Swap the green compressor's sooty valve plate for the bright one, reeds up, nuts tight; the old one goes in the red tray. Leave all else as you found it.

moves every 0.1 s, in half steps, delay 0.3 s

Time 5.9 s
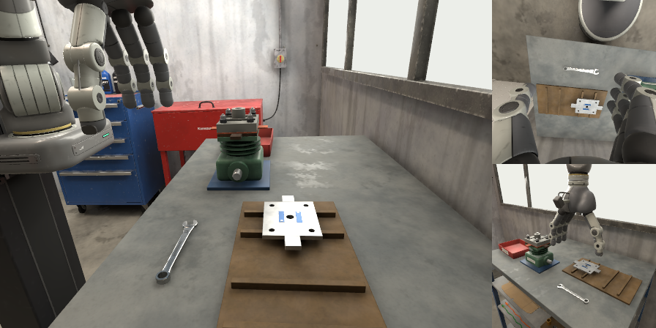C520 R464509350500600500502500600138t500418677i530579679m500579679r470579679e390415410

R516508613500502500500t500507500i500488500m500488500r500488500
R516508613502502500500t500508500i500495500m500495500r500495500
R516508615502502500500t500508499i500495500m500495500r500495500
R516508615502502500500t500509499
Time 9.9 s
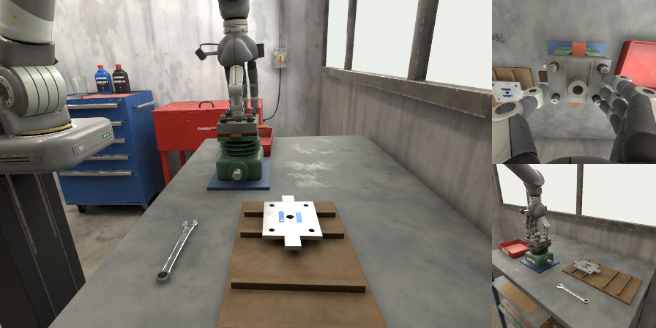C520 R498527437502600500509500600095t500440676i530561678m500558678r470565678e409419419

R432500504i500499500r500499500
R440498505t500499500m500494500r500501500
R456502517m500498500r500494500
R489500526m500500501r500492501
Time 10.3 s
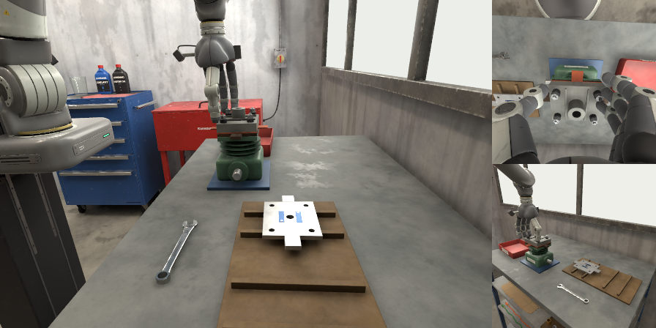C520 R484527438502600500509500600097t500440676i530558678m500560678r470560678e397414424

R537500519r500497500
R575502501r500500501
R593502490r500501500
R593500490
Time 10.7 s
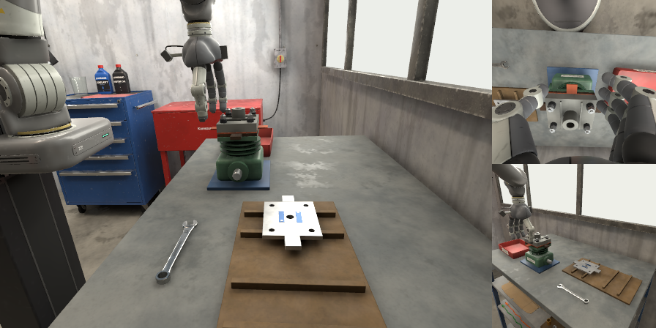C520 R478527442501600500509500600095t500440676i530558678m500558678r470558678e390412427

R598500499t500506501
R594502495e580540474
R591500490t500501500
R597498493t500506500
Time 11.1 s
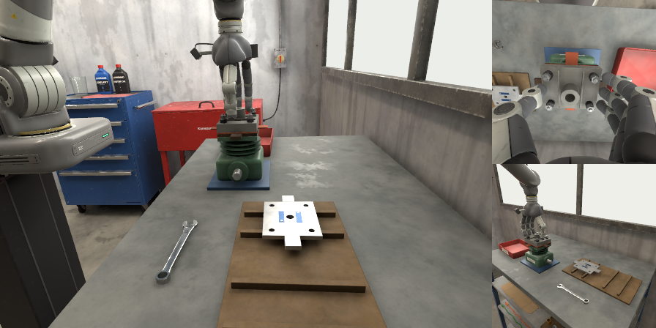C520 R498527441500600500509500600097t500438675i530558678m500558679r470558678e407418421

R558504484t500504500
R511498472
R471494479
R450498497
